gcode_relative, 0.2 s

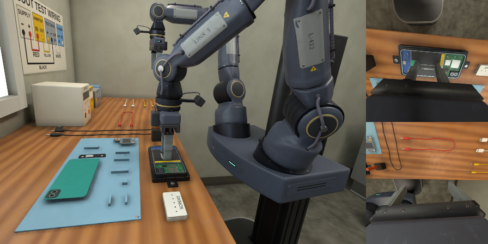R 362 -361 1070, 0 0 -100, 0 -100 0, 110. L 413 75 852, 0 0 -100, 11 99 0, 42. Camera 550 571 1085, -33 -90 -27, -94 32 7

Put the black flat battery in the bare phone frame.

T2 G91 G1 X0.2 Y-0.7 Z-1.3
